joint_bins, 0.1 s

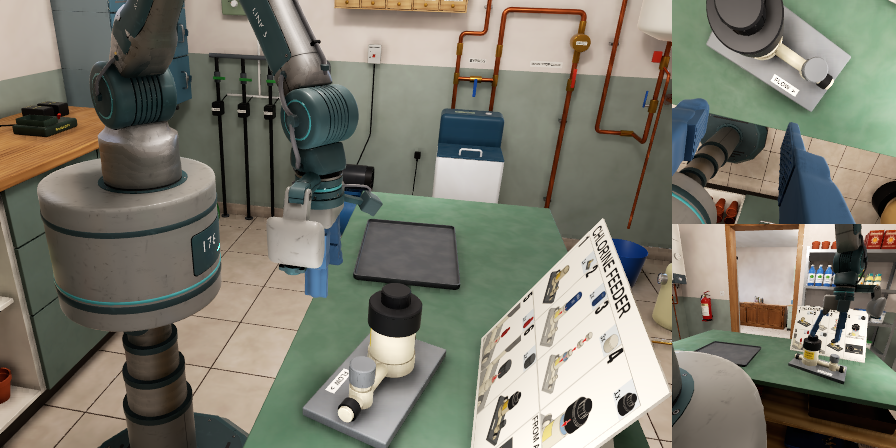R joints 36 33 109 0 38 149, 451 -305 985, 0 0 -100, -8 -100 0, 71. Torso joints 262. Camera 576 -982 1386, -13 91 -40, 99 16 3

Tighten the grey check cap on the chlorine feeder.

done
